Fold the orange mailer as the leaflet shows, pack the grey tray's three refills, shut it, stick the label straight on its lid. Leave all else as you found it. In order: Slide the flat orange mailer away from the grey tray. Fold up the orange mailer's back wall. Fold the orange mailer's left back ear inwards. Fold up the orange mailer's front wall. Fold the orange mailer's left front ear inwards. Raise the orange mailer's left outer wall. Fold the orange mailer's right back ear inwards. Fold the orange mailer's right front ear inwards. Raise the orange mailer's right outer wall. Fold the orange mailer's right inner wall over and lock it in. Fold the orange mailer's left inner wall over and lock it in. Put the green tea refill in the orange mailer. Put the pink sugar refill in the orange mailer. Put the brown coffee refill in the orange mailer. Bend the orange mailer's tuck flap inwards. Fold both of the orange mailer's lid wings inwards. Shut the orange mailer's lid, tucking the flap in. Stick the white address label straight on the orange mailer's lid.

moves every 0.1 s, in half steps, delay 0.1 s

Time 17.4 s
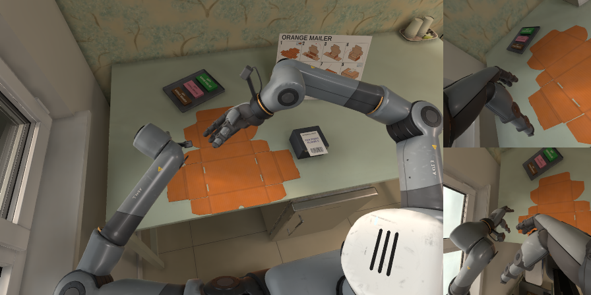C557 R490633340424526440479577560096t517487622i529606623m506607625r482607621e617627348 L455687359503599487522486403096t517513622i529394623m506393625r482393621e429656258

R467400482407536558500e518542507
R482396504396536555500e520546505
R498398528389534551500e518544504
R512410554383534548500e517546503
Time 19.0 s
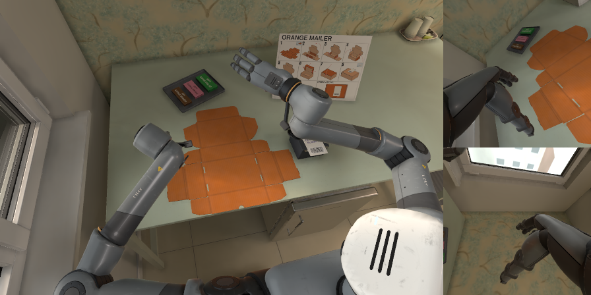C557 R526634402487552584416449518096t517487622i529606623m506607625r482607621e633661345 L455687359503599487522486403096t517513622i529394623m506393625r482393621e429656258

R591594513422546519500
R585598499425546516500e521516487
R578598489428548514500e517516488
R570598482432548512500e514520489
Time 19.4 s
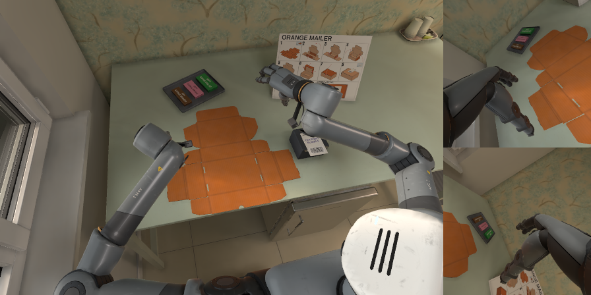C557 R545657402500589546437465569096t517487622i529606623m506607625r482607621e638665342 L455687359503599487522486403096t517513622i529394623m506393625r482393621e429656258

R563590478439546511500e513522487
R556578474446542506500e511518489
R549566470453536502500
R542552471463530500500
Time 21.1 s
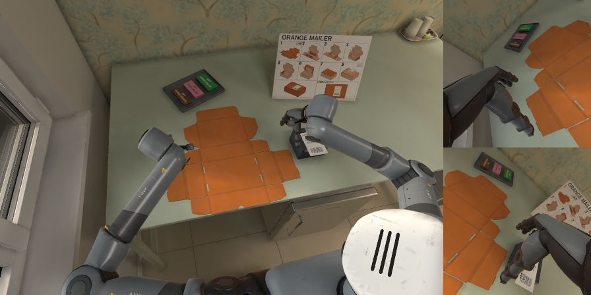C557 R563697391503599486479514597096t517487622i529606623m506607625r482607621e644679334 L455700364503599486521486403096t517513622i529394623m506393625r482393621e431664262

R499588501e508526480 L500572528
R500554500e506514489 L500544517
Re503506494
L501500499
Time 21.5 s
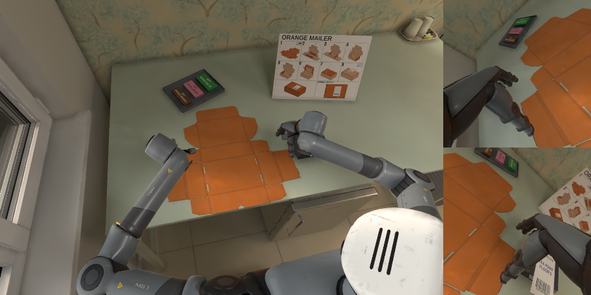C557 R563712392503599486479514597096t517487622i529606623m506607625r482607621e645682331 L455713370503599486521486403096t517513622i529394623m506393625r482393621e433669265

hold
hold
hold
hold
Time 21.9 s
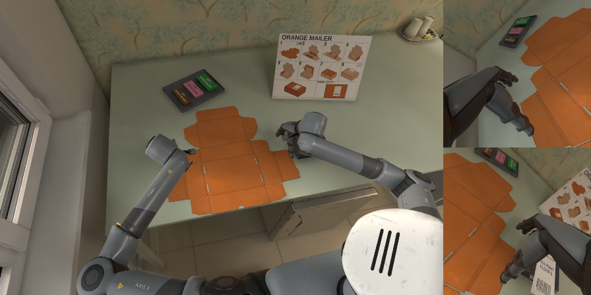C557 R563712392503599486479514597096t517487622i529606623m506607625r482607621e645683331 L455712369503599487521486403096t517513622i529394623m506393625r482393621e432669265

hold
hold
hold
L500500500
R500514497 L501510499
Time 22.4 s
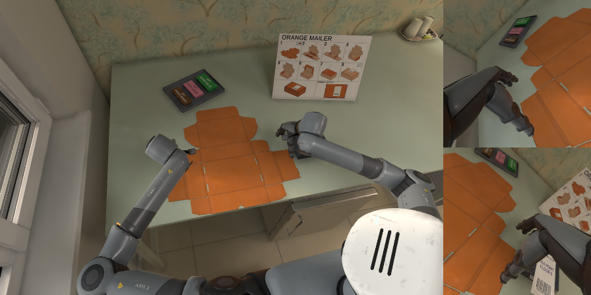C557 R563712392503599486479514597096t517487622i529606623m506607625r482607621e645683331 L455712369503599487521486403096t517513622i529394623m506393625r482393621e432669265

R500544494 L504532496
R498570490 L507550493
R498576487 L507556493
R498566487 L507556493
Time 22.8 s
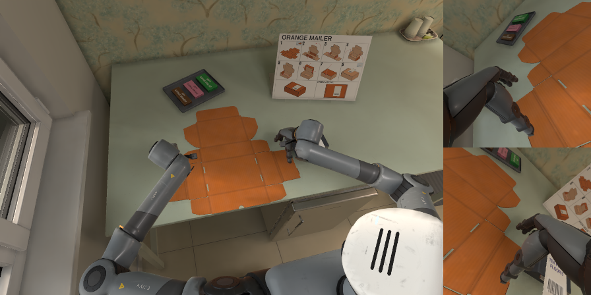C557 R563724390503599486479514597096t517487622i529606623m506607625r482607621e645687328 L457721368503599487521486403096t517513622i529394623m506393625r482393621e433673263

R500544492 L507556493
R499526496 L506548494
R497520497 L504534496
R497516497 L503524497
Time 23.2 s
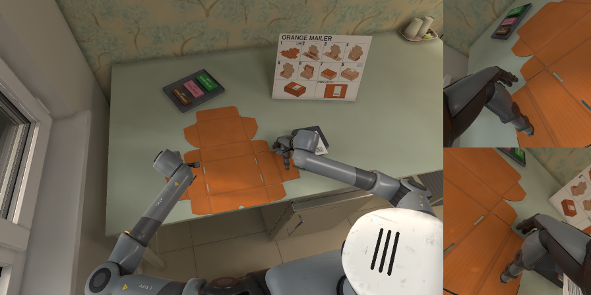C557 R563731389503599486479514597096t517487622i529606623m506607624r482607621e645690326 L458731367503599487521486403096t517513622i529394623m506393625r482393621e435677262

L503520497
L501516499
hold
L500504503
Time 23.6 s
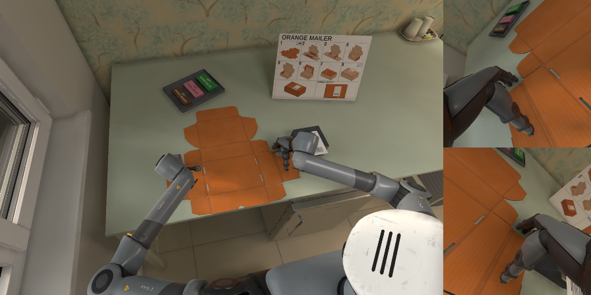C557 R562732389503599487479513597096t517487622i529606623m506607624r482607621e645690325 L458734367503599487521487403096t517513622i529394623m506394625r482393621e435678262

R500506500497500500500
hold
R501506496m500500501 L500502497
R503502489 L503500489m500499500
R505500477 L505500480
R511500469 L510500470
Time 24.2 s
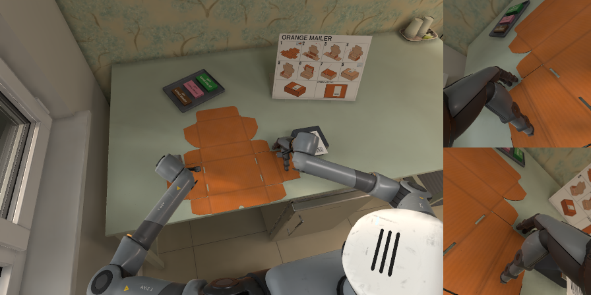C557 R563732388502599487480513597096t517487622i529606623m506609624r482607621e646690324 L459734365503599487521487403096t517513622i529394623m506392624r482393621e435678260

R516500460m500497501 L515500462
R522500452m500496501e532494478 L521500453
R525500446e536492474 L523500447m500502501e490480465
R525500446m500496500e535494470 L525500446
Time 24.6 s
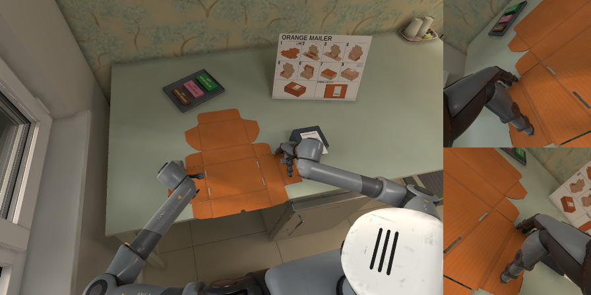C557 R566731379503599487479513597096t517487622i529606623m506608625r482607621e653690319 L462734357503599487521487403096t517513622i529394623m506391624r482393621e433675253

R522500449e529494470 L522500449m500503501
R518500459 L518502456
R512500470 L512502470
L507502487m500502500
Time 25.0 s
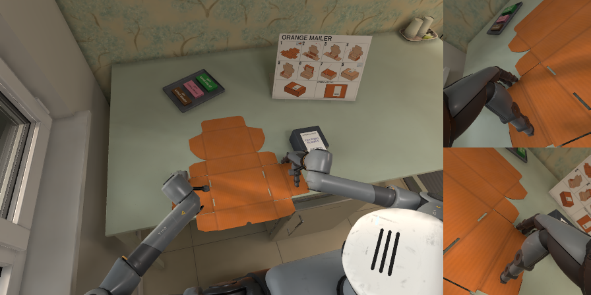C557 R571731369503599487479514597096t517487622i529606623m506605625r482607621e658689314 L467734346503599487521487403096t517513622i529394623m506393625r482393621e432672246

R501496499 L501496499
R499484507m500500501 L500482506
R497458509m500501500 L499456507
R499424504m500502500 L499424504m500499500
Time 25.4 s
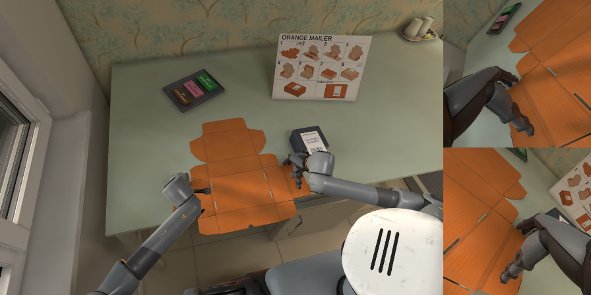C557 R571729369503599486479514597096t517487622i529606623m506605625r482607621e658687315 L467732346503599487521486403096t517513622i529394623m506394625r482393621e431670247

R501420501 L500422500
R501454499 L501454499
hold
hold
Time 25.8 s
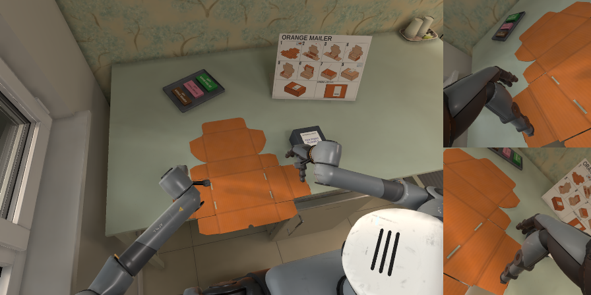C557 R571717369503599486479514597096t517487622i529606623m506607625r482607621e658685318 L467719346503599487521486403096t517513622i529394623m506394625r482393621e430664247

hold
hold
hold
L501500499t514492503i501495498m500497499
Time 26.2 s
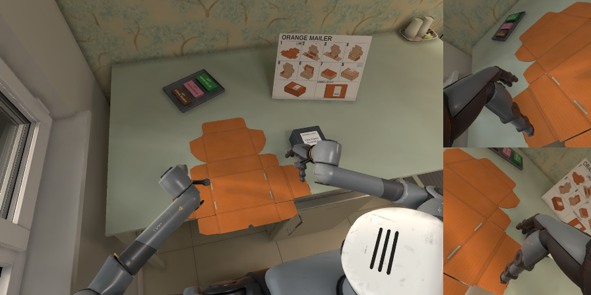C557 R571717369503599486479514597096t517487622i529606623m506607625r482607621e658685318 L467719347503599486521486403096t517513622i529394623m506394625r482393621e430664247

R500500500 Lt545465499i502485493m500488497r499494498
Lt560435482i503471481m500469489r498484493
Lt543413462i503472479m500466485r497470483
Lt498414453i503476478m500469481
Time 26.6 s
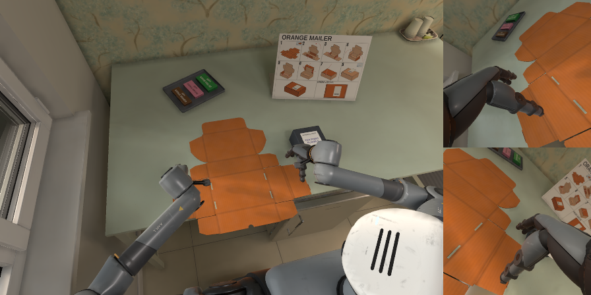C557 R571717369503599486479514597096t517487622i529606623m506607625r482607621e658685318 L467720346503599486521486403080t572470615i531374613m506372619r481382617e430664247

Lt482445468i501488488m500484488
Lm500491492r499492492
Li500497496r499493493
R499500499500498500500 L500498500t494496498i500499499m500498498
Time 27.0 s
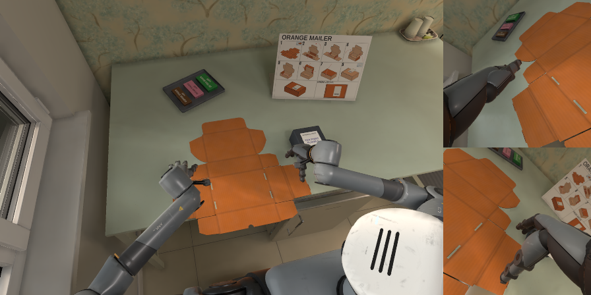C557 R571717369503599486479514597096t517487622i529606623m506607625r482607621e658685318 L467719346503599487521486403030t563400575i533359599m506348603r479360602e430664247

R487498493497488503500 L500488506494496489500
R474494486494474506500 L503476511487488476500t496498499r500499499
R467494482492466509500 L503472514484484470500t499500500i500499498r500500499
R467494482492466509500 L502470516484484470500t499500500i500499498
